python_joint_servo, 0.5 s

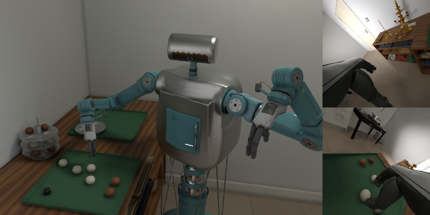R joints 13 54 0 116 77 -77 -30, 425 -317 104, 0 -1 -100, 60 80 -1, 46, tips 15 17 125, 21 77 126, 4 77 126. L joints 23 82 38 119 91 -107 25, 358 440 402, 0 0 -100, -100 0 0, 96, tips 15 12 123, 21 -106 124, 4 -106 125. Torso joints 279. Base. Camera 1150 709 841, -71 -59 -38, -65 76 2
right.servo_j([0.233, 0.947, -0.005, 2.018, 1.344, -1.344, -0.524])
right.gripper.move(0.046)
right.move_thumb(0.015, 0.017, 0.125)
right.move_index(0.021, 0.077, 0.126)
right.move_middle(0.004, 0.077, 0.126)
left.servo_j([0.409, 1.426, 0.663, 2.079, 1.585, -1.874, 0.436])
left.gripper.move(0.096)
left.move_thumb(0.015, 0.012, 0.123)
left.move_index(0.021, -0.106, 0.124)
left.move_middle(0.004, -0.106, 0.125)
torso.move(0.279)
base.move(0.000, 0.000, 0.000)

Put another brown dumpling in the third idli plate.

right.servo_j([0.476, 0.727, -0.375, 2.044, 1.176, -1.395, -0.484])
right.move_thumb(0.015, 0.016, 0.125)
left.servo_j([0.410, 1.425, 0.664, 2.078, 1.585, -1.875, 0.436])
